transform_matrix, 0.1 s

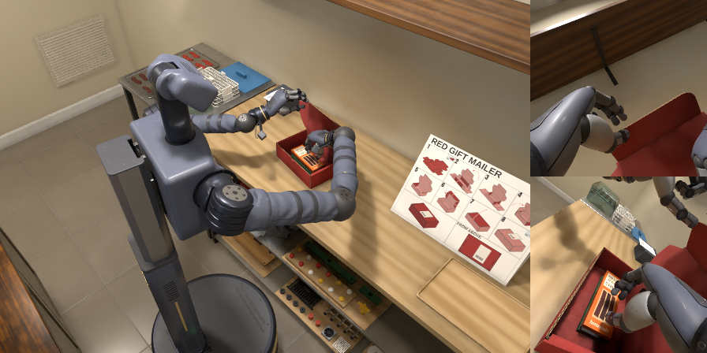R 561 99 891, -1 21 -98, -2 98 21, 27, tips 15 23 126, 24 65 126, 6 65 125, -10 40 66, -22 39 60. L 572 189 1066, 93 -21 -29, -28 8 -96, 13, tips 15 -33 124, 24 -61 125, 6 -61 125, -10 -40 66, -22 -40 59. Base. Camera -174 -882 1975, 34 63 -70, 86 -51 -5
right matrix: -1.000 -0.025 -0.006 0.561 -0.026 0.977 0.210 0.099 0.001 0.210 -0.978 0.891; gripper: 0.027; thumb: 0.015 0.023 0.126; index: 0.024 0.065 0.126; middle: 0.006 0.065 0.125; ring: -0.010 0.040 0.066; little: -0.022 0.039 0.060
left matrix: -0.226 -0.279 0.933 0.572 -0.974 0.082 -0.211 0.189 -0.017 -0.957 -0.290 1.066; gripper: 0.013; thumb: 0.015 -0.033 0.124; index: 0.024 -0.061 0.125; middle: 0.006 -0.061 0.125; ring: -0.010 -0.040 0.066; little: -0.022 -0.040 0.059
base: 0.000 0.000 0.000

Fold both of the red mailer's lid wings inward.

right matrix: -1.000 0.009 0.001 0.566 0.009 0.965 0.261 0.061 0.002 0.261 -0.965 0.923; gripper: 0.010; thumb: 0.016 0.038 0.123; index: 0.024 0.060 0.125; middle: 0.006 0.061 0.124; ring: -0.010 0.040 0.064; little: -0.021 0.039 0.058
left matrix: -0.337 -0.373 0.865 0.571 -0.941 0.157 -0.299 0.224 -0.024 -0.915 -0.404 1.069; gripper: 0.014; ring: -0.010 -0.040 0.065; little: -0.021 -0.040 0.059
